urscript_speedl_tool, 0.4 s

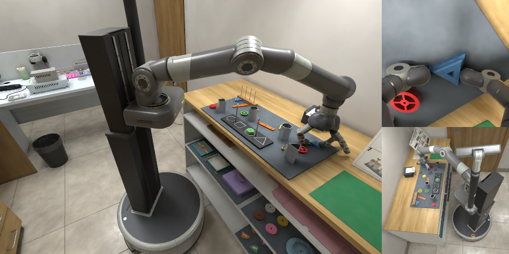R 557 587 675, 0 100 0, 96 0 -27, 37, tips 0 -31 158, 30 123 158, 0 29 160, -30 122 159. Base. Camera 605, -1 58 82, 100 2 0

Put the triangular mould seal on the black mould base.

speedl(in_tool([0.001, -0.007, -0.042, 0.00, 0.00, 0.05]), a=5)
rq_move(218)
set_thumb([0.000, 0.003, 0.001])
set_index([0.000, -0.020, 0.014])
set_middle([0.000, -0.007, -0.002])
set_ring([0.000, -0.024, 0.017])
set_base([0.000, 0.000, 0.000])
